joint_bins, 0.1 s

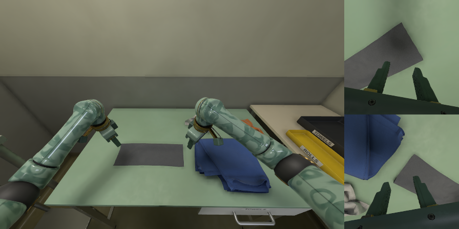R joints 61 24 -54 103 106 -132 64, 488 -98 960, 12 12 -99, -71 71 0, 44. L joints 46 35 -26 97 102 -136 36, 519 279 935, 12 -11 -99, 71 71 1, 44. Torso joints 339. Base. Head 0 38. Camera 152 0 1388, 79 0 -62, 0 -100 0

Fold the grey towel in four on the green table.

127 128 128 128 127 129 127 101 126 126 128 124 123 130 137 103 130 128 128 128 128 128
